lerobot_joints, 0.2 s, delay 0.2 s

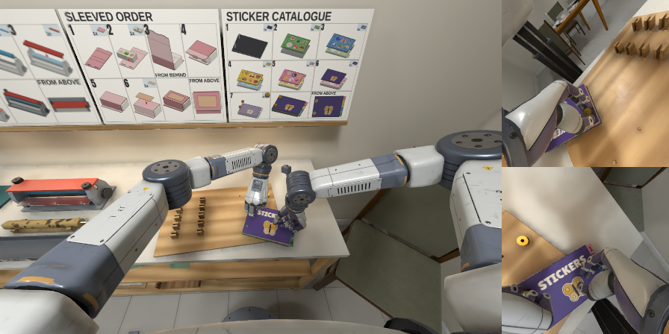R joints 91 40 -118 121 75 -69 166, 405 -118 50, -7 56 -83, 11 -82 -56, 13, tips 15 33 124, 24 60 126, 6 61 126, -10 40 66, -21 39 59. L joints 73 -4 -93 52 103 -108 -138, 473 -22 46, -4 2 -100, 95 -30 -4, 14, tips 18 -32 124, 24 -60 125, 5 -62 125, -10 -43 56, -22 -42 51. Torso joints 728. Base. Head -3 45. Camera 130 -3 622, 70 -3 -71, -4 -100 0
{"right_j1.pos": 90.8, "right_j2.pos": 40.2, "right_j3.pos": -118.1, "right_j4.pos": 120.7, "right_j5.pos": 74.9, "right_j6.pos": -68.6, "right_j7.pos": 166.1, "right_grip.pos": 13, "right_thumb_x.pos": 15.2, "right_thumb_y.pos": 32.8, "right_thumb_z.pos": 124.2, "right_index_x.pos": 23.7, "right_index_y.pos": 60.3, "right_index_z.pos": 125.7, "right_middle_x.pos": 6.2, "right_middle_y.pos": 60.6, "right_middle_z.pos": 125.7, "right_ring_x.pos": -9.7, "right_ring_y.pos": 40.1, "right_ring_z.pos": 65.9, "right_little_x.pos": -21.4, "right_little_y.pos": 38.9, "right_little_z.pos": 59.4, "left_j1.pos": 72.7, "left_j2.pos": -4.1, "left_j3.pos": -93.3, "left_j4.pos": 51.6, "left_j5.pos": 102.5, "left_j6.pos": -108.4, "left_j7.pos": -138.4, "left_grip.pos": 15, "left_thumb_x.pos": 17.5, "left_thumb_y.pos": -32.2, "left_thumb_z.pos": 123.9, "left_index_x.pos": 23.9, "left_index_y.pos": -60.3, "left_index_z.pos": 124.6, "left_middle_x.pos": 5.2, "left_middle_y.pos": -62.3, "left_middle_z.pos": 125.2, "left_ring_x.pos": -10.2, "left_ring_y.pos": -42.8, "left_ring_z.pos": 56.2, "left_little_x.pos": -22.0, "left_little_y.pos": -42.0, "left_little_z.pos": 50.8, "t1.pos": 728.5, "forward.pos": 0.0, "left.pos": 0.0, "turn_left.pos": 0.0, "pan.pos": -2.5, "tilt.pos": 45.5}

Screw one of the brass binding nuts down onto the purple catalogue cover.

{"right_j1.pos": 90.2, "right_j2.pos": 40.3, "right_j3.pos": -118.3, "right_j4.pos": 120.3, "right_j5.pos": 74.7, "right_j6.pos": -67.9, "right_j7.pos": 165.8, "right_grip.pos": 21, "right_thumb_x.pos": 15.2, "right_thumb_y.pos": 33.0, "right_thumb_z.pos": 124.2, "right_index_x.pos": 24.7, "right_index_y.pos": 66.3, "right_index_z.pos": 126.7, "right_middle_x.pos": 7.2, "right_middle_y.pos": 69.1, "right_middle_z.pos": 128.3, "right_ring_x.pos": -9.8, "right_ring_y.pos": 40.1, "right_ring_z.pos": 66.1, "right_little_x.pos": -21.2, "right_little_y.pos": 38.9, "right_little_z.pos": 59.5, "left_j1.pos": 71.9, "left_j2.pos": 0.2, "left_j3.pos": -90.0, "left_j4.pos": 54.5, "left_j5.pos": 106.6, "left_j6.pos": -103.3, "left_j7.pos": -124.9, "left_grip.pos": 23, "left_thumb_x.pos": 16.7, "left_thumb_y.pos": -29.0, "left_thumb_z.pos": 123.8, "left_index_x.pos": 23.9, "left_index_y.pos": -64.3, "left_index_z.pos": 124.6, "left_middle_x.pos": 5.2, "left_middle_y.pos": -66.3, "left_middle_z.pos": 125.2, "left_ring_x.pos": -10.2, "left_ring_y.pos": -41.7, "left_ring_z.pos": 57.2, "left_little_x.pos": -22.0, "left_little_y.pos": -41.0, "left_little_z.pos": 51.8, "t1.pos": 727.0, "forward.pos": 0.1, "left.pos": 0.1, "turn_left.pos": 0.0, "pan.pos": -2.5, "tilt.pos": 45.5}
